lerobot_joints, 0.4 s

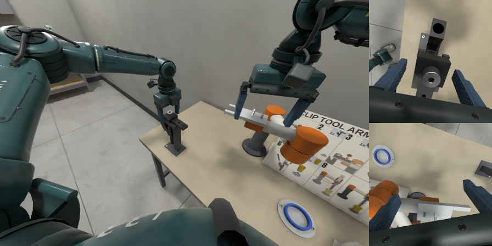R joints 118 33 -92 103 -64 97 -109, 402 -108 369, 0 0 -100, 0 100 0, 110. L joints 114 32 -123 83 113 -73 102, 534 202 219, 1 0 -100, 87 -49 1, 80. Torso joints 349. Base. Head 15 41. Camera 111 22 565, 73 19 -65, 25 -97 0
{"right_j1.pos": 118.1, "right_j2.pos": 33.4, "right_j3.pos": -92.3, "right_j4.pos": 103.1, "right_j5.pos": -64.0, "right_j6.pos": 97.3, "right_j7.pos": -109.1, "right_grip.pos": 100, "left_j1.pos": 113.9, "left_j2.pos": 32.3, "left_j3.pos": -123.5, "left_j4.pos": 82.9, "left_j5.pos": 113.1, "left_j6.pos": -73.3, "left_j7.pos": 101.8, "left_grip.pos": 73, "t1.pos": 348.9, "forward.pos": 0.0, "left.pos": 0.0, "turn_left.pos": 0.0, "pan.pos": 14.7, "tilt.pos": 40.8}

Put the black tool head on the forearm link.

{"right_j1.pos": 118.1, "right_j2.pos": 33.4, "right_j3.pos": -92.3, "right_j4.pos": 103.1, "right_j5.pos": -64.0, "right_j6.pos": 97.3, "right_j7.pos": -109.1, "right_grip.pos": 100, "left_j1.pos": 113.1, "left_j2.pos": 32.3, "left_j3.pos": -123.6, "left_j4.pos": 83.0, "left_j5.pos": 112.6, "left_j6.pos": -72.5, "left_j7.pos": 102.0, "left_grip.pos": 73, "t1.pos": 349.0, "forward.pos": -0.1, "left.pos": 0.0, "turn_left.pos": 0.0, "pan.pos": 14.7, "tilt.pos": 40.8}
